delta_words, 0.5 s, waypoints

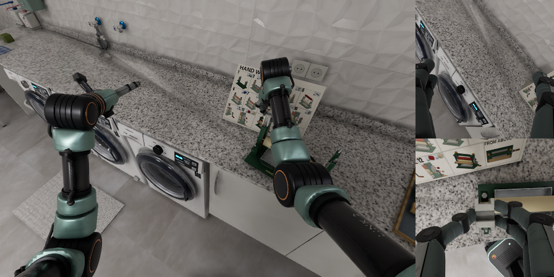R 242 510 566, 22 94 26, 78 -1 -63, 19, tips 0 -18 145, 12 18 146, -12 18 146. L -287 372 500, -7 49 87, 87 -40 29, 126, tips 0 75 145, 12 -74 147, -12 -74 147. Base. Head 0 49. Camera 757, 0 75 66, 100 0 0

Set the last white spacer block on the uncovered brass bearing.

R right 1 down 45 away 1 tipaway 0 close 15t500519491i500486495m500484494 L right 0 tipaway 0 B500500500 E499500
